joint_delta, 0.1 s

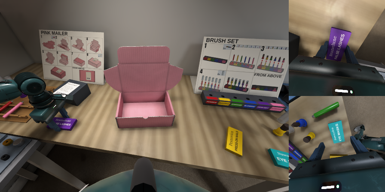R joints 91 110 -85 120 -87 95 -62, 259 -495 880, -1 0 -100, -95 31 1, 83. L joints 85 72 -95 109 85 -82 -59, 412 356 795, 0 0 -100, -99 10 0, 50. Torso joints 285. Base. Head 0 42. Camera 113 0 1219, 74 0 -67, -1 -100 0

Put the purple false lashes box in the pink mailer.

R500501500500500500499500 L514504513506512476500491
